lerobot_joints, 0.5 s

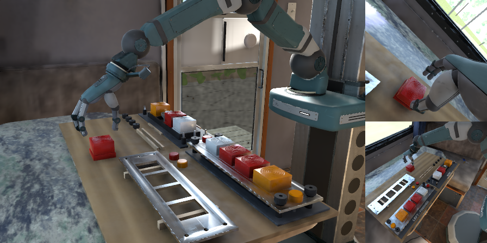R joints -1 47 69 27 1, 783 26 405, 0 1 -100, 100 1 0, 64, tips 15 7 124, 24 86 125, 7 86 125. Torso joints 488. Base. Camera 941 862 681, -41 -86 -30, -90 43 0
{"j1.pos": -0.8, "j2.pos": 47.4, "j3.pos": 68.9, "j4.pos": 26.9, "j5.pos": 0.5, "grip.pos": 67, "thumb_x.pos": 15.1, "thumb_y.pos": 6.9, "thumb_z.pos": 124.2, "index_x.pos": 24.1, "index_y.pos": 86.5, "index_z.pos": 125.4, "middle_x.pos": 6.7, "middle_y.pos": 86.3, "middle_z.pos": 125.2, "t1.pos": 487.5, "forward.pos": 0.0, "left.pos": 0.0, "turn_left.pos": 0.0}

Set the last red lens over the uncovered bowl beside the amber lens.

{"j1.pos": -1.0, "j2.pos": 47.9, "j3.pos": 69.7, "j4.pos": 25.2, "j5.pos": 0.6, "grip.pos": 67, "thumb_x.pos": 14.9, "thumb_y.pos": 6.8, "thumb_z.pos": 124.2, "index_x.pos": 24.1, "index_y.pos": 86.7, "index_z.pos": 125.4, "middle_x.pos": 6.7, "middle_y.pos": 86.5, "middle_z.pos": 125.3, "t1.pos": 487.5, "forward.pos": 0.1, "left.pos": 0.0, "turn_left.pos": 0.0}
